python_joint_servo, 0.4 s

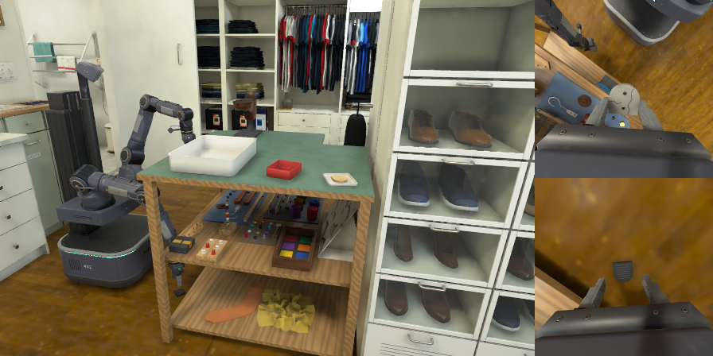R joints 4 98 -10 66 -35 18 -16, 476 -154 88, 0 0 -100, -74 68 0, 66. L joints -18 19 3 84 -20 84 57, 452 151 716, 0 0 -100, -54 84 0, 52. Torso joints 110. Base. Camera 1267 -1558 1243, -19 92 -34, 98 21 1
right.servo_j([0.064, 1.714, -0.173, 1.151, -0.607, 0.318, -0.285])
right.gripper.move(0.066)
left.servo_j([-0.311, 0.337, 0.057, 1.474, -0.350, 1.463, 0.993])
left.gripper.move(0.052)
torso.move(0.110)
base.move(0.000, 0.000, 0.000)

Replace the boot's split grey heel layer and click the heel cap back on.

right.servo_j([0.117, 1.837, -0.155, 0.979, -0.611, 0.350, -0.326])
left.gripper.move(0.042)
